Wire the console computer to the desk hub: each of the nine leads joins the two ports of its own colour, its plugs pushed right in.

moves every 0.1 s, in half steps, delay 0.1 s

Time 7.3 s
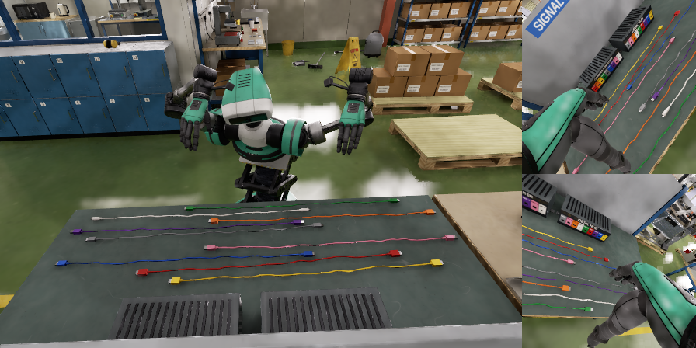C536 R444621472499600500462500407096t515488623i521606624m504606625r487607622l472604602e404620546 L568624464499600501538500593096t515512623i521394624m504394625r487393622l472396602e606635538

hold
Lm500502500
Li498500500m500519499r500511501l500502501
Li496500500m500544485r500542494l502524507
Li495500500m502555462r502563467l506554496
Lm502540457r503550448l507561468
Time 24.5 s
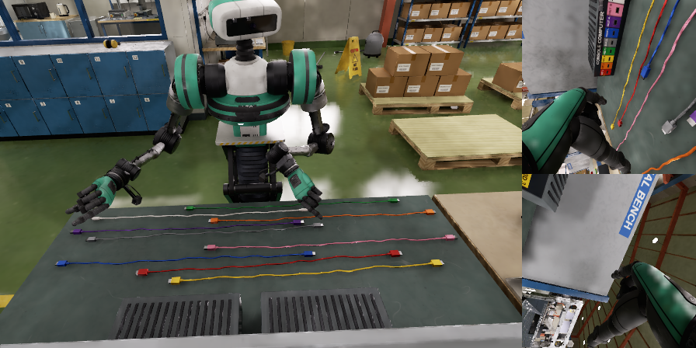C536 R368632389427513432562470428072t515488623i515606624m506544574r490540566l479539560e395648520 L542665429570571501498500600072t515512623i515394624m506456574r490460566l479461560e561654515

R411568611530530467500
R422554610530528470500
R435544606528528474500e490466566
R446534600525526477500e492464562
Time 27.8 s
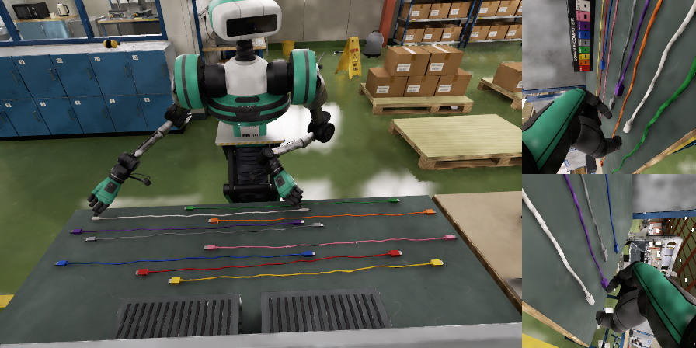C536 R336686454429571499502500400018t515523624i516568625m506544574r490540566l479539560e401636555 L532686457571570500499500600016t515476624i516432625m506457574r490460566l479461560e564650536

Rt499498501i499506502m500500501r500500501 Lt499503501i498493502m500500501r500500501
Ri499504501l500500501
Ll500500501
hold
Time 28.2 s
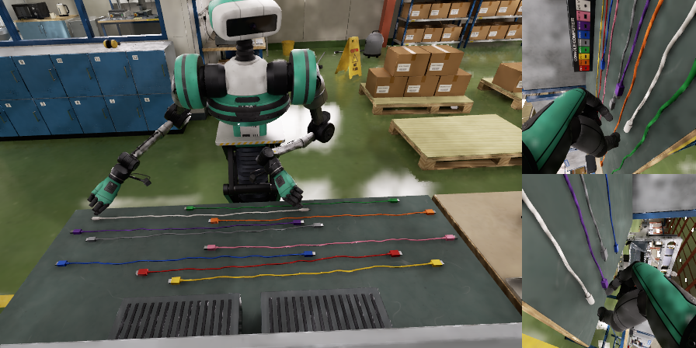C536 R336686454429571499502500400014t515526624i515567625m506543574r490540566l479539559e401636555 L532686457571571501499500600013t515473624i515433625m506457574r490460566l479461559e564650535

Rt500499500
Lr500500499
R496510498t500497500i500503500 L504508499t500503500i500498500
R488526495500498500500 L513524497
R484536490 L515534496501502502500
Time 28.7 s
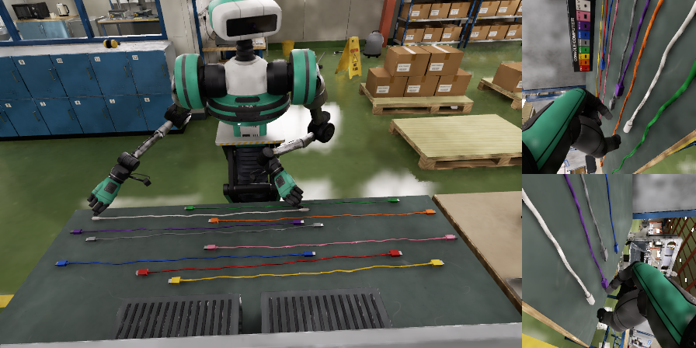C536 R336687454429571499502500400017t515524624i515569625m506544575r490540566l479539560e401636555 L532687457571571501499500600017t515476624i515431626m506456575r490460566l478461560e564650535

R485538492500498500500 L510534497
R491534495500498500500 L507528499
R496528498 L503524500
R500516500 L500516500
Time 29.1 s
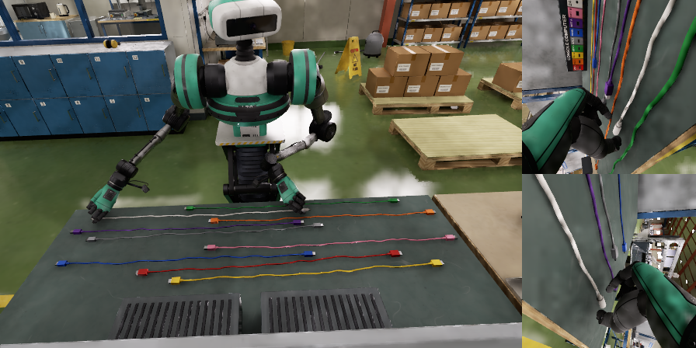C536 R333695452429571498503500400020t515523624i515571625m506544575r490540566l479539560e400638551 L535694456571571500500500600020t514478624i515429626m506456575r490460566l478461560e566649536

R501510502 L500506500
Lt501500500i500499500
Rt502500500 L500504500
hold
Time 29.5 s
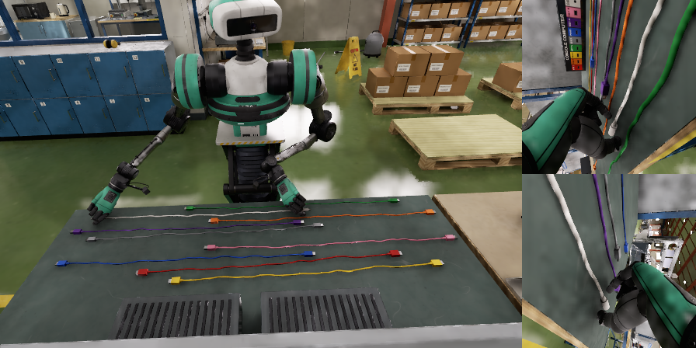C536 R333696452429570497503499400020t513522624i514571625m506544575r490540566l479539560e400639551 L535695456570571500500500600020t514478624i514429626m506456575r490460566l478461560e565649536

R501506502t502505500i501495500 L500502500502498499500t501495500i500506500
R503502503502502499500 L500500500502494499500i501506500
R503502503502504499500 L500502497t501495500i501507500
R503506503t501504500i501494500 L500504500501496502500t501496500i501508499
Rt501504500i501494500 L501506502t501496500i501507500
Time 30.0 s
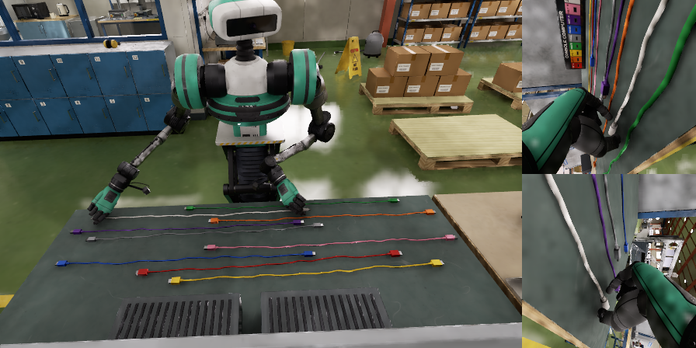C536 R333696452429570498502500400015t514526624i515569626m506543574r490540566l479539560e401639551 L535695456571570502497500600014t514474624i515433626m506457575r490460566l478461560e564650535

Rt501504500i501493500 Lt501496500i501508499
R500508503t501504500i501492499 Lt501496500i501508499
Rt501504500i501491499 Lt500496500i501510499
Rt501504500i502490499 Lt500496500
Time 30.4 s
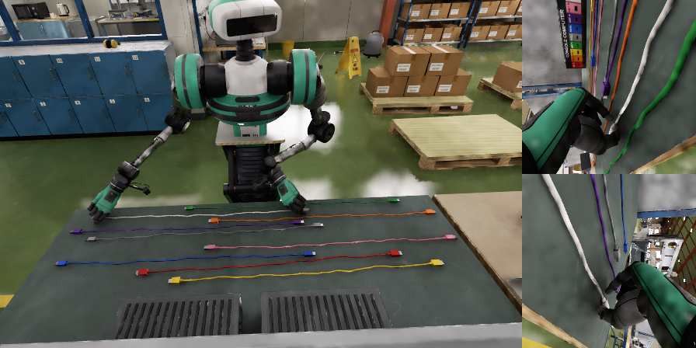C536 R333696452429570498502499400010t514530624i515567626m506543574r490540566l479539560e402639551 L535695456571571502496501600008t515470624i515436626m506457575r490460566l478461560e564650535

Rt501504500 Lt500496500i501510499
Rt501504500i502490499 L500508506t501496500i502511498
Rt500504500i501489499 Lt501496500i502511498
Rt500505500 L500508506503500500500t500495500
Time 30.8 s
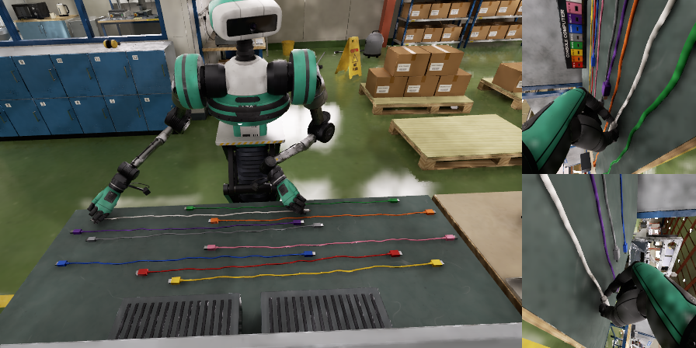C536 R333695452429570498502499400004t515534624i515563627m506543575r490540566l479539560e402639550 L535695455571571502496501600002t515465624i515439627m506457575r490460566l478461560e564650535

Rt500505500i502489498 Lt500496499i502512497m500500499l500500499
Rt501503499i502488497 Lt501491496i503518494m500500497r500500498l501500498
Rt501509496i503482494m500500497r500500498l500501498 Lt502485494i504524491r500500497l501500497
R501494502503500497500t502514494i504477492r500500497l501500497 L498492501i504522492m500500497r500500497
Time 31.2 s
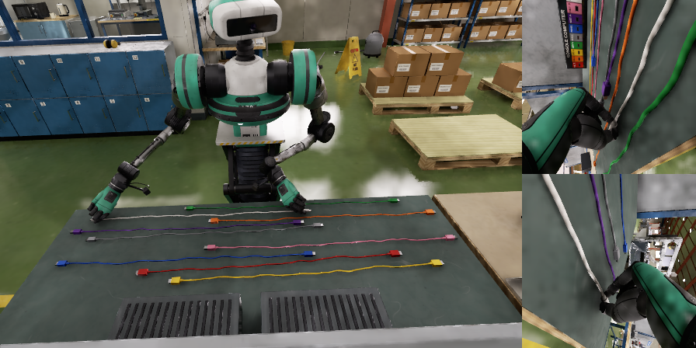C536 R333695452429570498502499400000t515537625i515560627m506543574r490540566l479539560e402639551 L535695455571571502496501600000t515463624i515441627m506456573r490460565l479461559e564650535

R506470495m500500497l501500497 L496470493t502486495m500500497r500500497l501500497
R522450476502492499500i503482494m500500497r500500497l501501497 L504450473502510499500t501488496i503517494m500500497r500500497
R545448460500480500500t501511497i502488496m500500497r500500497l501500497 L517448457500522500500t500493498i501512496m500500497r500500497l501499498e540492477
R561456451500470500500t501507498i502491497m500500497r500500497l500500498 L530458446501530502500t501494498i501510497m500500497r500500497l500500498
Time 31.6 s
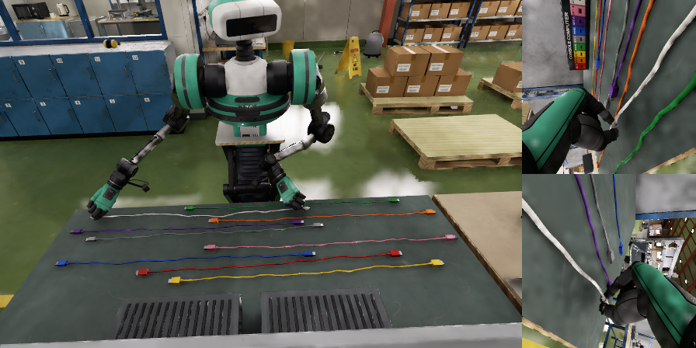C536 R335690450430571497504500400000t515536624i516557627m506544571r490540563l479539556e399637552 L535689453571570501499500600000t515464624i516443627m506456569r490460561l479461556e564650534

R567464449500464500500m500500497r500500497l500500498 L539466441501534502500t501493498m500500497r500499498l500499498
R567472446502462499500t501509497m500500497 L539472441500536500500t501490497i502511497
R567478446502462499500t501511497i501490497m500500497r500501498l500501498 L538476442500538500500t501488497m500499498r500499499l500499499
R567480443500462500500t501513496i501489496 L532480442500538500500t501487496i502513496m500499498r499499498l500499499
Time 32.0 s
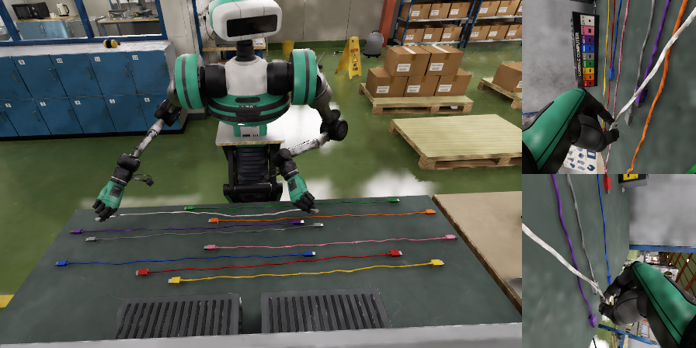C536 R349682438432571480529500404001t515535625i517557627m506544567r491540559l479540554e390630552 L542682441569571484523499597001t515465625i516443627m506456566r490459559l479460553e578645529

R567484443499462498500t501513496i501487496m500501498r499501498 L529482442498538501500t501487496i502515495m500499498
R569488442499462498500t501514495i502485495m500501498l500501499 L526486441498536501500t501486495i502516494l500499499
R568492441499464498500t502515495i503484495r500501499 L525492443500536500500t501485495i503517494m500500499r500499499l500499499
R566496439500462500500t501515495r500501499l500501499 L519496442500538500500t501486495i503516494m500500499
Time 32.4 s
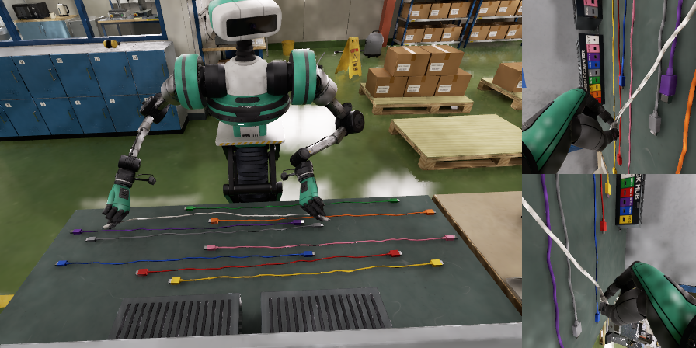C536 R364678426440571462554500416000t515536624i516557627m506545564r490541557l479541552e378623545 L548678427562571465549500587000t515465625i516443627m506455564r490459557l478459552e592635523

R568500438502462499500t501514495m500500499r500501499 L516498442500538500500r500499499
R571500435500462497500i502484494r500501499 L514500442501536502500
R574500436500462497500 L508502441501536502500
R578502437499464498500 L497502440498536501500
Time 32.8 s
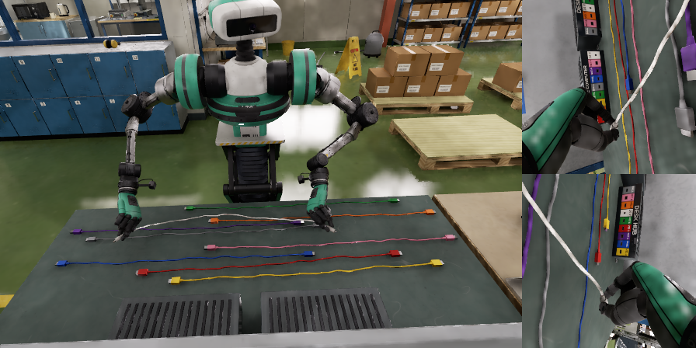C536 R379678411453571447575501434000t516536624i516557627m506545563r490542556l478542551e366615530 L551677414550571450571499571000t515465624i516444627m506455563r490458556l478458551e601625515

R579502442499466498500e484478409 L485504439498536501500
R583502446499468498500e498500420 L469504438501536502500
R587502448500470500500e511518429 L446504438501536502500
R592506451502474499500e523538437 L426508442500532500500
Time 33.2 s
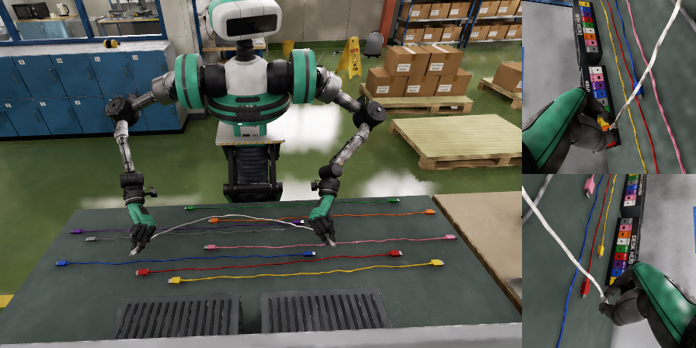C536 R397678398467570437589501454000t516536624i516557627m506545563r490542556l478542551e362611511 L547677400535571439587499549000t515465624i516444627m506455563r490458556l478458551e603622505

R599504453500476497500 L412508448500526500500
R603506458500478497500 L405510455500522500500
R604504459499478498500 L402508457498520501500
R603504461499480498500 L402508457501520502500
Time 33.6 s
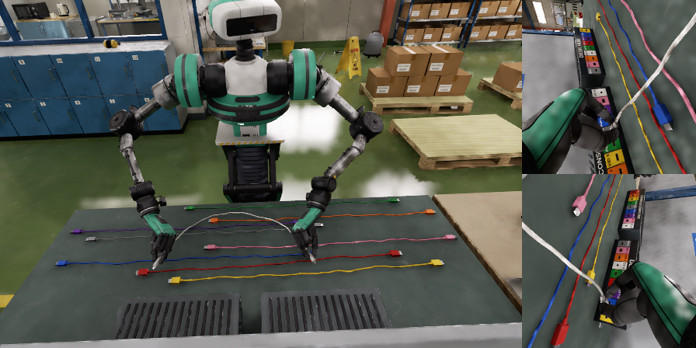C536 R417680388479571433596501471000t516536624i516557627m506545563r490542556l478542551e369621498 L529679388522571433595499531001t515465624i516444627m506455563r490458556l478458551e595627490

R600504461499480498500 L403508459501520502500
R597506457500480500500 L406510456500522500500
R593508456500478500500 L409512454500522500500
R574514454502478499500 L429516453498522501500
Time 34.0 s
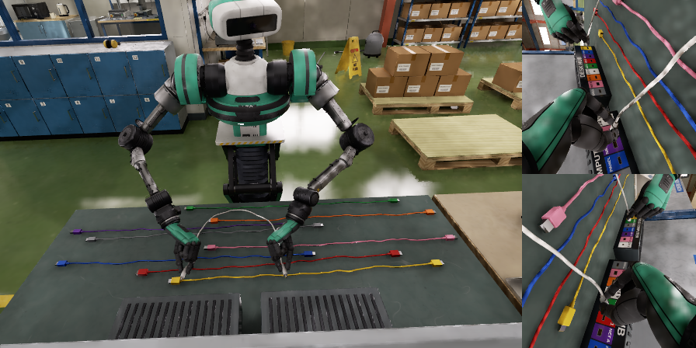C536 R442682377490571430599501487000t516536624i516557627m506545563r490542556l478542551e383631482 L505682378510571430599499514001t515465624i516444627m506455563r490458556l478458551e579630471

R540522454500480497500 L463522456501522502500
R516518466499484498500 L490518466500514500500
R504508483 L501506483498506501500t502485495i502515495
Rt501512496i502487496 L502502499t502487496i501513496
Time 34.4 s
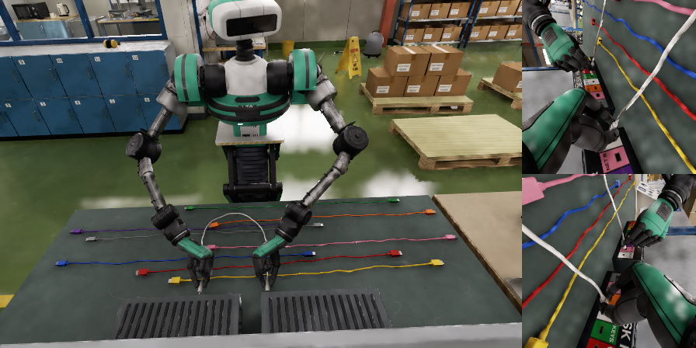C536 R450686369500571430600500500000t516536624i516557627m506545563r490542556l478542551e390632474 L497685369501571429600499501000t515465624i516444627m506455563r490458556l478458551e573625463

Rt501508498i502491498 Lt502491497i501509497
Ri501492498m500500501r499500501 Li501508498m500500501r500500501
Rm500500502l501499501 Lt501492498m500500502l501501501
Rr500500502 Lr500500502
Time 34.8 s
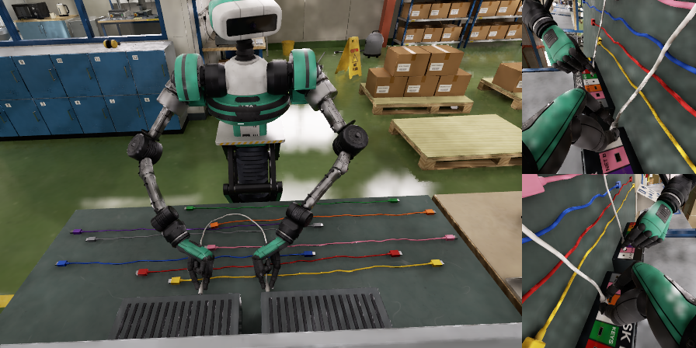C536 R450685369500571429600500500001t516535625i516557627m506545563r490542557l478542551e390632474 L498685369501571429600500501001t517464624i516442627m506455563r490458557l478458551e573625462

Rm500500502l500499502 L500500503m500501502l500501501
L500500503
hold
hold
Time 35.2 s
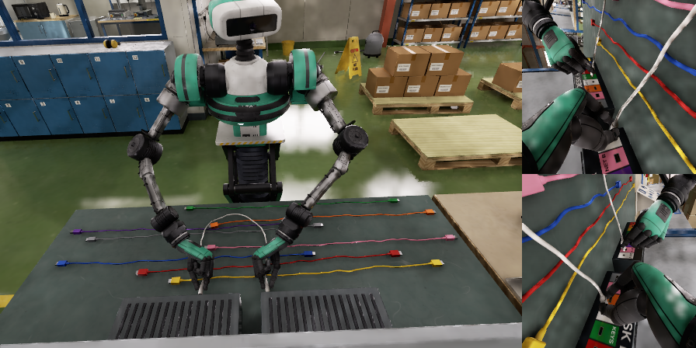C536 R450685369500571429600500500001t516535625i516557627m506545565r490542558l478541553e390632474 L498685369501571429600500501000t517465625i516442627m506456566r490458558l478459552e574625463

hold
R498504486500498500500t501511496i502489496 L505500488t500489496i502512496
R495508473497498500500t501512496m500500499r500500499l501501499 L509500477m500499499r500500499l501499499
R497506474497498500500m500500498r500500498l501501498 L508500478i502512496m500499498r500500498
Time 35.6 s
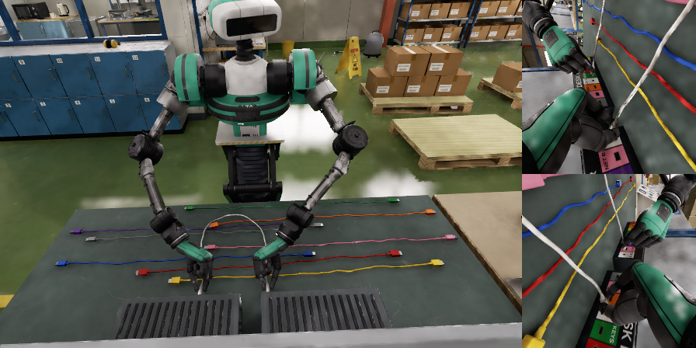C536 R449686366501570429600500501000t516536624i516557627m506545565r490542558l478541553e392632472 L499686367501571429600500501000t516464624i516443627m506456566r490458558l478459552e573624461

R498504486r500501498 L501500486r500499498l500499499
R499500490 L499500490500498500500
R499498493 L501498492
R501498492 L501498492
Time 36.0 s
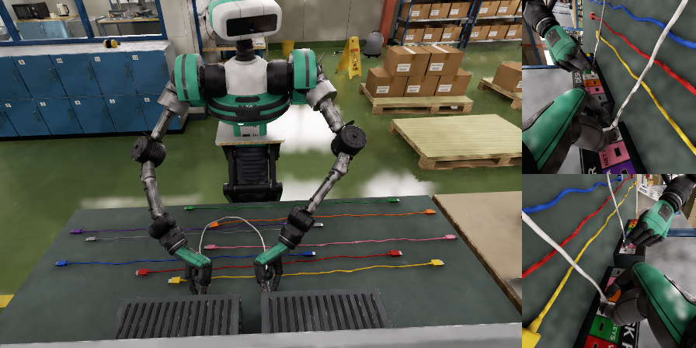C536 R449687363501570428600500502000t516536624i516558627m506545564r490543557l479542551e395633471 L499686364501571429600500502000t516464624i516443627m506455564r490457556l478458551e571623460

R498500491 L501500492
R498500491 L502500490t499488496i502513496m500500499
R498500491 L504498489t499486496i503515495
R498498491t500514496i502486496m500500499 L504496489t499484495i503517494
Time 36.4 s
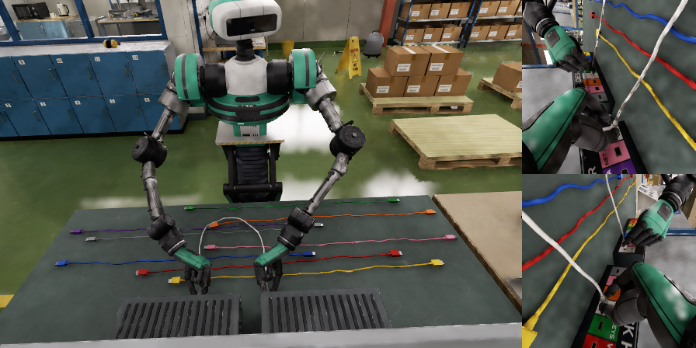C536 R449687362501570429600500502000t516536624i516558627m506545564r490543556l479542551e396633470 L499686364501571429600500501000t517464624i516443627m506455563r490457556l478458551e570623459

R498498491t500515495i502484495 Lt498483494i503520493
R498500491t501517494i503482494 L505500488t498481493i503522491
R497502490t501518493i504479492 Lt498480492i504524490
Rt501520492i504477491 L505500488
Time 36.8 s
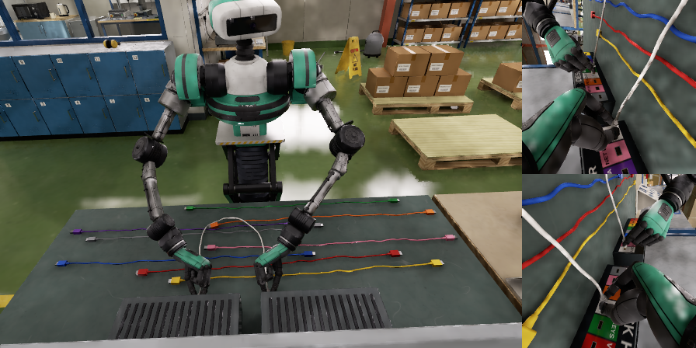C536 R449687362501570429600500502000t516537624i516558627m506545563r490543556l479542551e396632469 L499686363501571430600500501000t518463624i518443627m506455563r490457556l478458551e570623459

R499502490t501521491 L503502487
Ri501477490l500500499 L501500486
R502498490t501520492
hold
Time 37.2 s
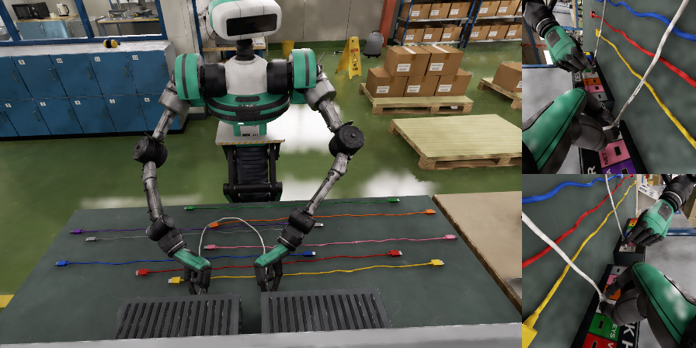C536 R449687362501570429600500502000t516537624i517557627m506545563r490543556l479542551e396633469 L499686363501571430600500501000t518463624i518443627m506455563r490457556l478458551e569623459

R498498491
R497500490 L505498488
hold
hold
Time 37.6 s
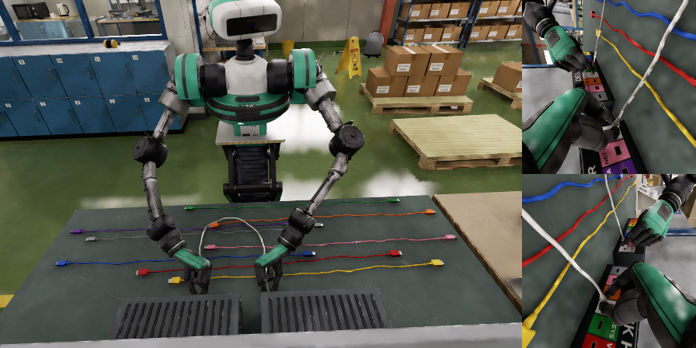C536 R449687362501570429600500502000t516537624i516557627m506545563r490543556l478542550e396632469 L499686363501571430600500501000t518463624i519443627m506455563r490457556l478458551e569623459

L503498487
hold
hold
R499500498 L502498496
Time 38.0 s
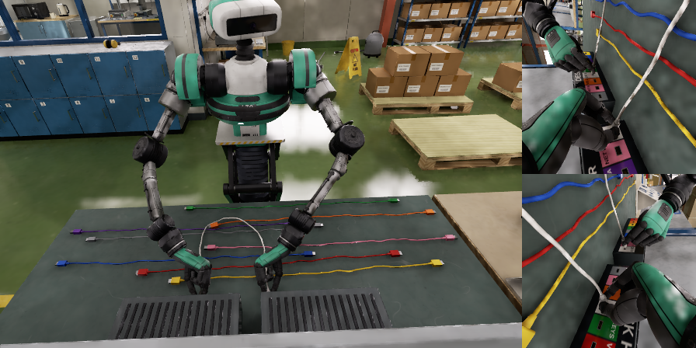C536 R449687362501570429600500502000t516537624i516557627m506545563r490543556l478542550e396632469 L499686363501571430600500501000t518463624i519443627m506455563r490457556l478458551e569623459

R500500506 L500498503
R502500512 L499500508
R500500516t501517494i503481493 L499500514t502483494i501521492
R500500518t500511496i502487495r499500499 L497498518t503490497i500514495m500500499r500500499l500500499
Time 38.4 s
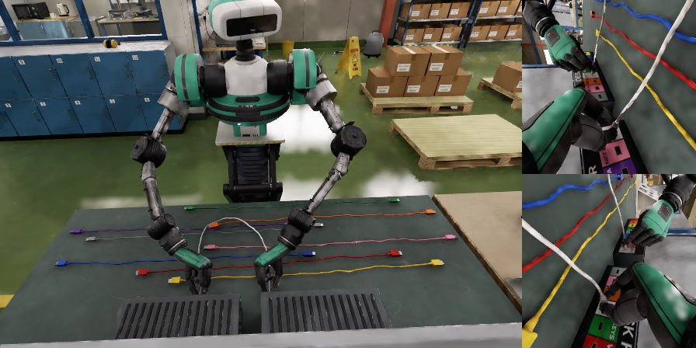C536 R449687363501570428600500502000t516537624i516557627m506545563r490543556l478542550e395633470 L499686364501571429600500502000t513462624i519443627m506455563r490457556l478458551e571623460

R501498517t500511497i502489497 L499498517t505491498i499512496
R501498510 L501500510t505491497
R500500503
Ri502487496 L500500500t503489496i502511496
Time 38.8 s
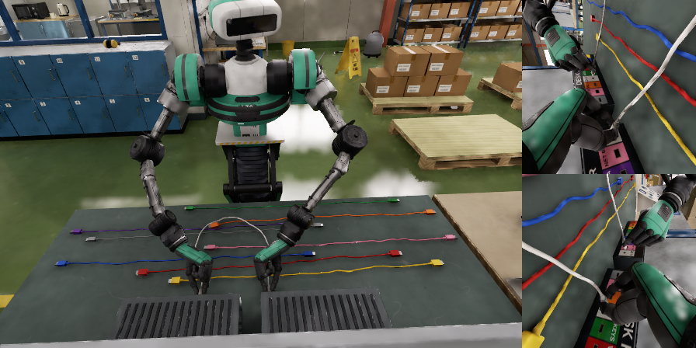C536 R449686366501570428600500502000t515537624i516558627m506545563r489543556l478542550e393633473 L499686367501571429600500502000t516464624i516443627m506455562r490457556l478458550e573624461

hold
hold
hold
hold
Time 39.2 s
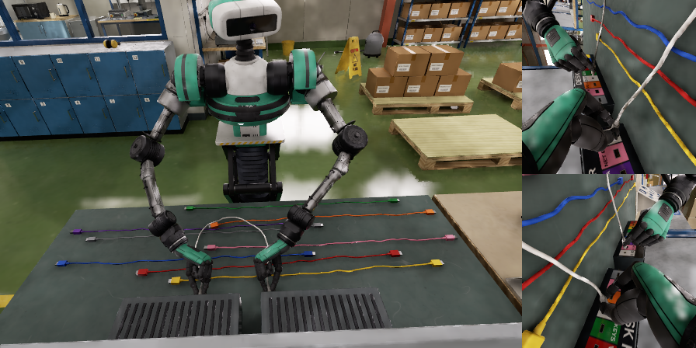C536 R449687366501570428600500502000t515536624i516558627m506545563r489543556l478542550e393633473 L499686367501571429600500502000t517464624i516443626m506455562r490457556l478458550e573624461

L498498501
hold
hold
Rt502511496 L501498502
Lt500489497
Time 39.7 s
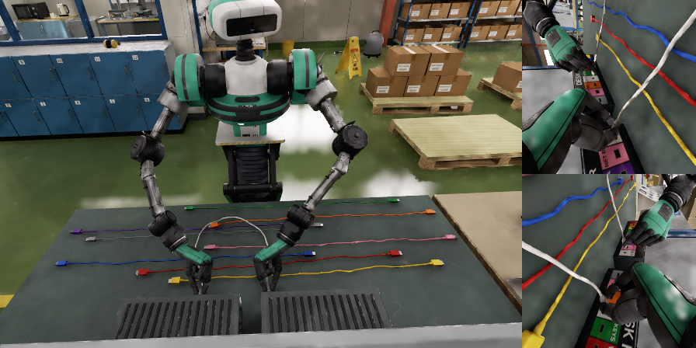C536 R449687366501570428600500502000t515536624i516558627m506545563r489543556l478542550e393633473 L499685367501571429600500502000t517464624i516444626m506455562r490457556l478458550e573624461

R499498498503502500500 L500498497503502500500
R498498494507506499500 L500498494507502499500
R498498491507506499500 L501498492507502499500
R501498492 L502498490508502501500t500492497i502512496
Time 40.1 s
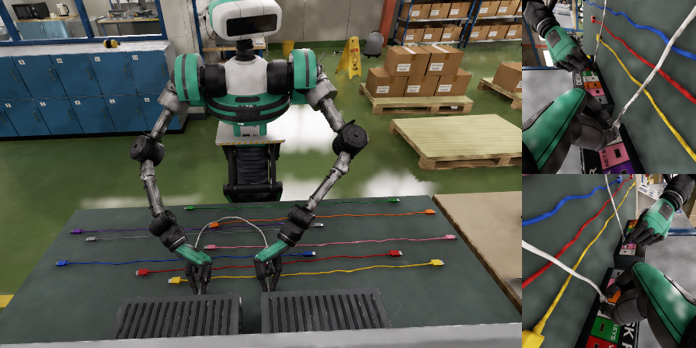C536 R449687365500572430600500500000t515536624i516558627m506545563r489543556l478542550e393632472 L499685367501572431600500501000t516462624i516444626m506455562r490457556l478458550e572623460

R501498492 L502498490t500494498i502511497m500500501
R501500492 L501498492503500500500t499502501i500500501m500501512r500503510l501503509
R501498492 L499500493t499499501i499500500
R499498490 L499498490t499497501i499500500
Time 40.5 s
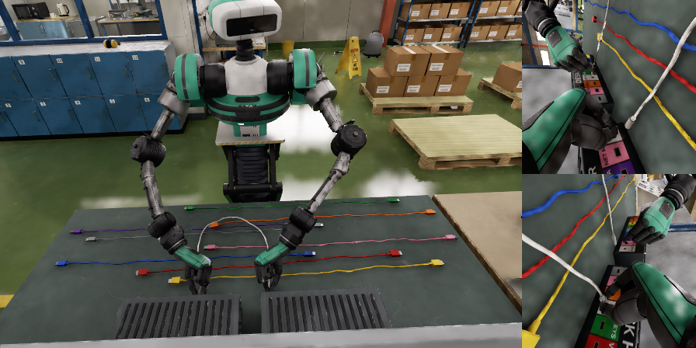C536 R449687363499573431600500499000t515536624i516558627m506545563r489543556l478542550e394632470 L499685365500575434600500500000t516461624i517449626m506456565r490458558l478459552e570622459

R498500491 L501498492t499495500r500500503
R498498494 L502500493t500493497i501509497r500500501
Rt502513496i502486496 Lt501490496i502513496m500500497r500500497l501500497
Rt502515495i502484495 Lt500496498i501506498r500500497
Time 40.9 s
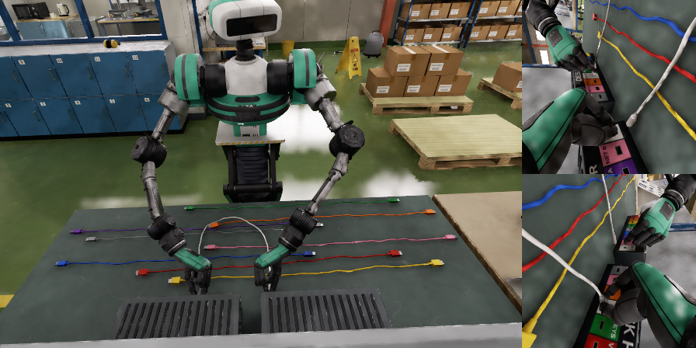C536 R449686362499573431600500499000t516536624i516558627m506545563r489543556l478542550e396632469 L499685363500575434600500500000t515459624i517448626m506456574r490460566l478461559e569622458

R500500500500500500500t502516494i502483494 Lm500500497r500500497
Lt500497499i500501500m500500497r500499498l500499499
Ri503483494 Lt500497499m500500499r500499500l500499500
Lt500496499m500500501l500500501
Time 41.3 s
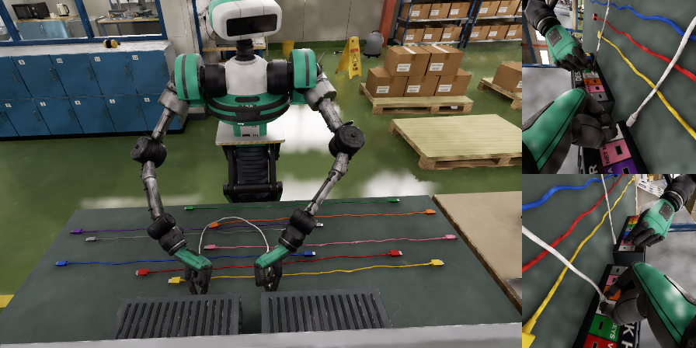C536 R449686362499573432600500499000t516537624i516558627m506545563r489543556l478542550e396632469 L499685363500575434600500500000t515461625i517450625m506456570r490460562l479461556e569622458

Lt501494498i501503499m500500501
Rt502513496i502486495 Lm500500499r500500499l500500499
R498498494t502510497i502488496
R495498488498502501500t502511496i502487496 Lt500496499i500502499
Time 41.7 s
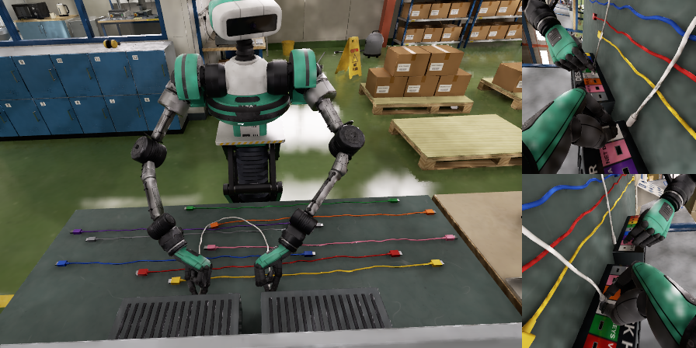C536 R449686362499573431600500499000t516537624i516558627m506545563r489543556l478542550e396632469 L499685363500575434600500500000t515460624i517450625m506456570r490459563l479461557e569622458

R495498488t501514495i502485495
R495500491t500516494i503483494 Lt500497499i500501500m500500501l500500501
R496502493t500517494i504481493 Lt500497499i500499500m500500502r500500501
Rt500519493i504479492 Lm500500503r500500502l500500502
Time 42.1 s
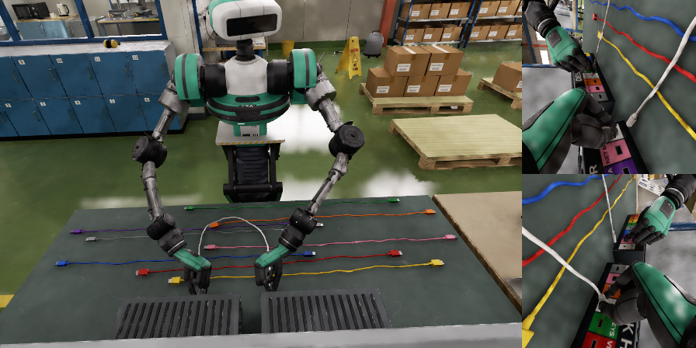C536 R448686361499573431600500499000t517537624i516558627m506545563r489543556l478542550e396632468 L499685363500575434600500500000t515461625i517450625m506456570r490459562l478460556e569622458

R499502493t501521492i503477491 Lt500495498i500502499m500500501r500500501l501500501
Rt501513494i500481491 Lt500497499i501500500
R503498500
Rt502513494 Lt500496499
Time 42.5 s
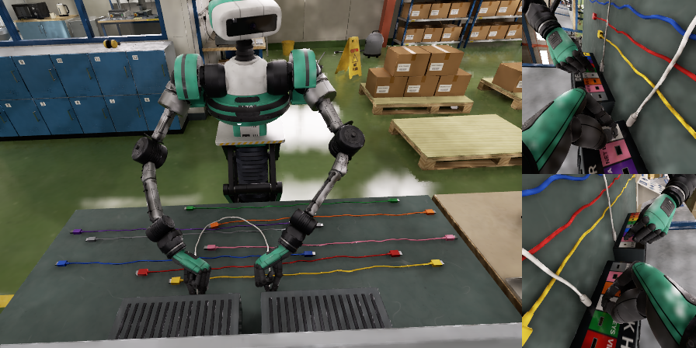C536 R448687360498572431600500498000t515543622i517552625m506545563r489543556l478542550e397632468 L499685363500575434600500500000t515462624i517451625m506456571r490459563l479460557e569622458

hold
R498500501
Rt502512495i502483492m500501499
Rt501503499i501492497m500501497r500501498l500501499
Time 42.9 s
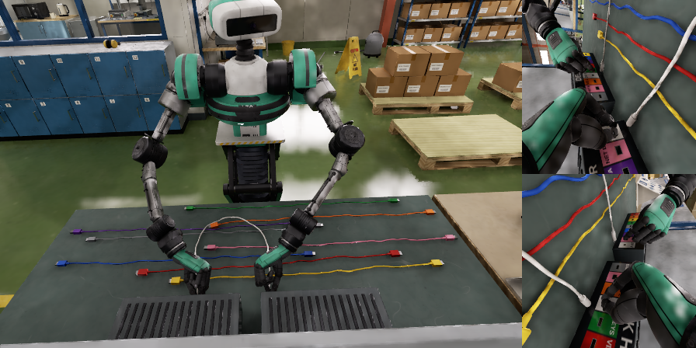C536 R448686360498572431600500498000t515542622i518551625m506545563r489543556l478542550e397632468 L499685363500575434600500500000t515462624i518450625m506456571r490459563l479460557e569622458

R500498500t500497500i500498499m500500499r500501499l500501500
Ri500499499m500499502r500499502l500499502
Rt500499500i500499500m500499505r500498504l501498503
Ri500499500m500499505l501499503 Lt500497499
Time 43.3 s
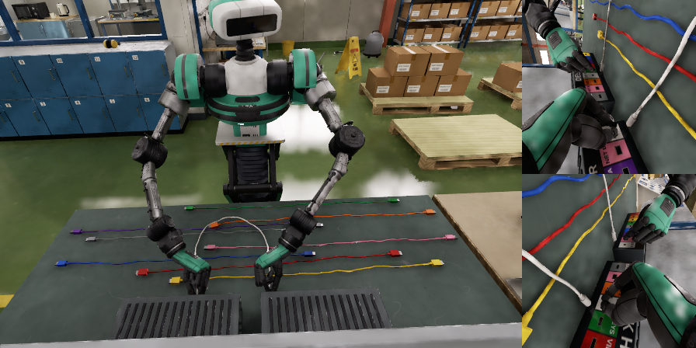C536 R448686360498572431600500498000t515539623i518551625m506545562r490543555l478542550e397632468 L499685363500575434600500500000t515462624i518450625m506456571r490459563l479460557e569622458

Rt500498501i500501501m500499511r500498509l501498508
Rt500492501i498512500m500500506r500499505l500499505 Lt500498499i499498500
Rt500489501i498515500m500500506 Lt500503499i499492501m500500501r500500501l500500501
Rr500500502l500500502 Lt500510499i498484501m500500503r500500502l500500502
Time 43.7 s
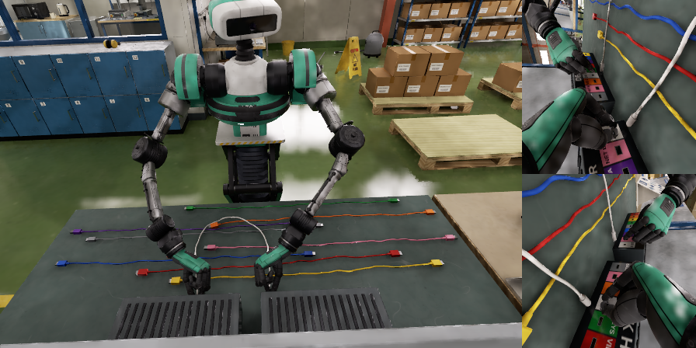C536 R448686360498572431600500498001t515534624i517557626m506544572r490541564l478539558e397632468 L499685363500575434600500500000t515462624i518450625m506456571r490459563l479460557e569622458

Ri499506500 Lt500512500i498482501
Rt500499500 Lt500509500i498488499r500500502
Lt500503500
Rl501500500
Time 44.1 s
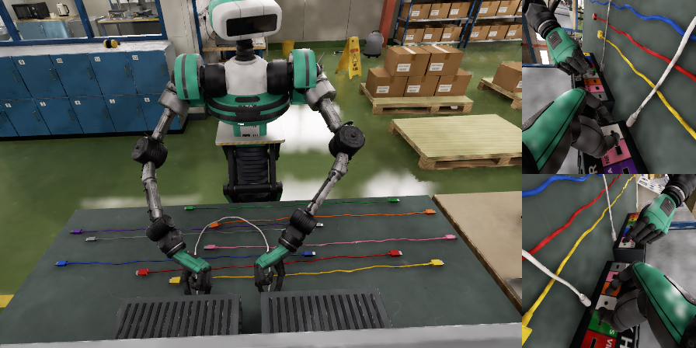C536 R448686360498572431600500498012t515527624i515566626m506544574r490541566l478539559e397632468 L499685363500575434600500500013t514473624i516434626m506456574r490459565l479460559e569622458

hold
Lt500499501
hold
R500494506 L500494506
R501484517500498500500 L499484514497500500500
R503478526497498500500 L501480523493498501500
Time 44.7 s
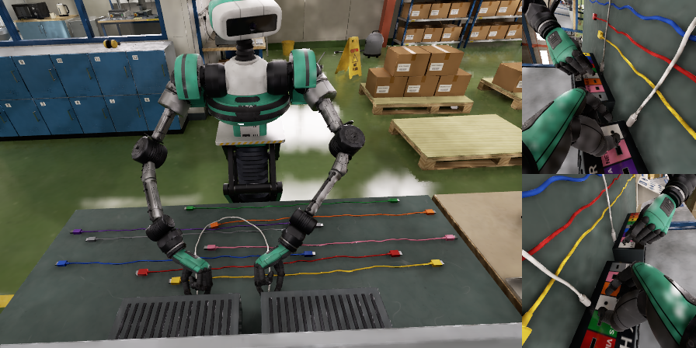C536 R448685361498572431600500498012t515528624i515566626m506544574r490541566l479539559e395631469 L499684364500575434600500500013t515472625i515433626m506456574r490459566l479460559e571622459

R504482533497496500500 L499484527490498501500
R503488529497496500500 L498490525492498499500
R502496514
hold
